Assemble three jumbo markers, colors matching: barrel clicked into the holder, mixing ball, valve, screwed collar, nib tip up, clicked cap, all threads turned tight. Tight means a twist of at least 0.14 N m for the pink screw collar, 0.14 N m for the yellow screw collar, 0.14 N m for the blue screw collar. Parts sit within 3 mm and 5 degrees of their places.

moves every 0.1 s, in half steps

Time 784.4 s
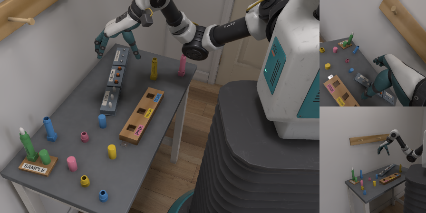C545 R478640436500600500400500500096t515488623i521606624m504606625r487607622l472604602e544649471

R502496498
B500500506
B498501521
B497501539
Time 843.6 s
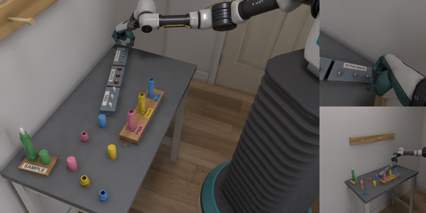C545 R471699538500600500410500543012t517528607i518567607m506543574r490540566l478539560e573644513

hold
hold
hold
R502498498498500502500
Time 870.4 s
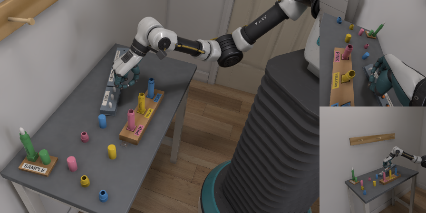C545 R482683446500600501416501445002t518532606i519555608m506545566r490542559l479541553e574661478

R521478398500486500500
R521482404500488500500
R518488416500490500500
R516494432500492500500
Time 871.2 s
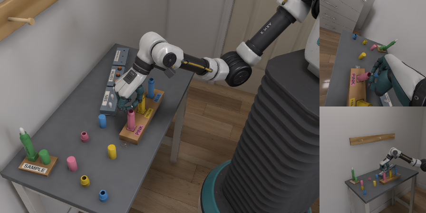C545 R487681419501600501423501436002t518532606i519555608m506545566r490542559l479541553e576661453

hold
hold
R502496498500498500500
hold
R500496500
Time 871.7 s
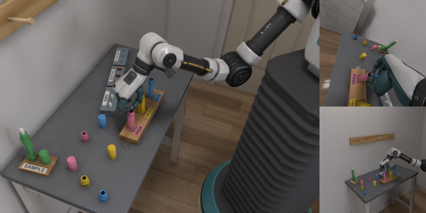C545 R487681419501600501424501436002t518532606i519555608m506545566r490542559l479541553e576661453

R498500500
R498502500
R500504500
R502504500t501500500i500496497
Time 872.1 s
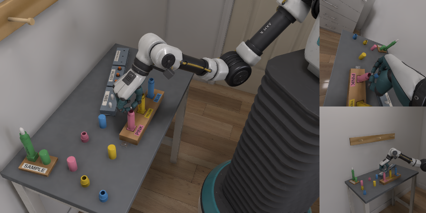C545 R487682419501600501424501436002t518532606i519555608m506545566r490542559l479541553e575661454

R502508500
R502508498
R502506498
hold
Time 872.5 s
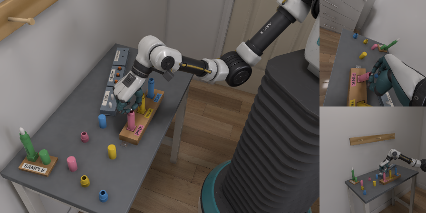C545 R487684419501600501424501436003t519532607i519554607m506545566r490542559l479541553e576661454

R504498500
hold
Rt499502499
hold
Rt499501499
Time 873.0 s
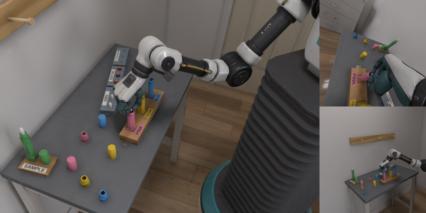C545 R487684419501600501424501436002t518532607i519554607m506545566r490542559l479541553e576662454

Rt500500499i500499500
Rt501498500i500501500
Rt501496500i500503500
Rt500495500i499505499
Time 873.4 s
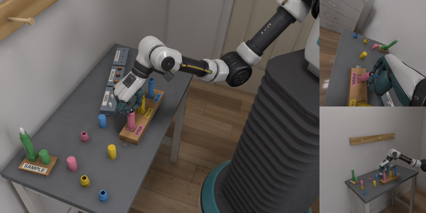C545 R487684419501600501424501436005t519530607i519556608m506545566r490542559l479541553e576662454

Rt499493500i499511500m500500502r500499503l500499502
Rt499499499m500501503r500499505l500500503
Rm500499506l500498505
Rr500499504
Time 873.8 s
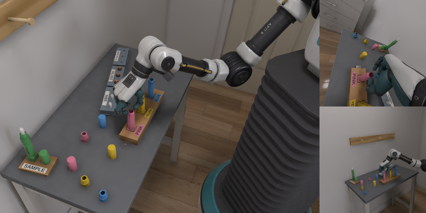C545 R487684419501600501424501436015t518525607i518566608m506545569r490541562l478541556e576662454

Rm500499504r500500502
R502494500m500500502r500500502l500500502
R502484500m500500502
R502472498
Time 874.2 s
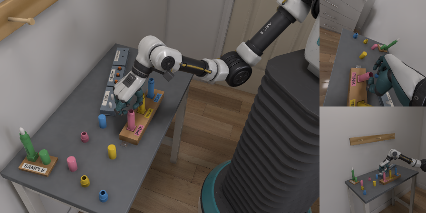C545 R487683419501600501424501436013t518527606i518567608m506544574r490541566l478539559e576661454

R502460498
R502458498
R502464500
R504476500
